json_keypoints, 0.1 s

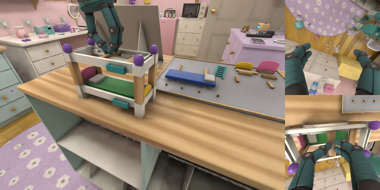R 483 -252 968, -20 -6 -98, -92 -32 21, 4, tips 0 -11 146, 12 10 147, -12 11 147. L 300 389 1097, 0 0 -100, -76 -65 0, 112, tips 0 66 145, 12 -64 147, -12 -64 147. Base. Head -46 35. Camera 170 -63 1058, 57 -59 -57, -72 -70 0
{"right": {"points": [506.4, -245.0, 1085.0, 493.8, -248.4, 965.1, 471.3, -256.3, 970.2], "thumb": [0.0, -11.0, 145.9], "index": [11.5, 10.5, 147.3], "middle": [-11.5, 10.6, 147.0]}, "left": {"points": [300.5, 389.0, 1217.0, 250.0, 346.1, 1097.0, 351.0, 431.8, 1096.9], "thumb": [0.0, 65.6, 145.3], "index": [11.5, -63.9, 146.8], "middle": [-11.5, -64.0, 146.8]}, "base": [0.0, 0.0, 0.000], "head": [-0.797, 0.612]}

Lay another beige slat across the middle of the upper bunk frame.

{"right": {"points": [502.8, -245.3, 1083.7, 491.8, -248.8, 963.8, 473.2, -255.3, 967.4], "thumb": [0.0, 1.9, 140.2], "index": [11.5, -0.6, 142.5], "middle": [-11.5, 1.4, 143.3]}, "left": {"points": [300.4, 389.3, 1217.0, 249.8, 346.3, 1097.0, 351.0, 432.1, 1097.0], "index": [11.5, -64.7, 146.7], "middle": [-11.5, -64.8, 146.6]}, "base": [0.1, 0.1, 0.000]}
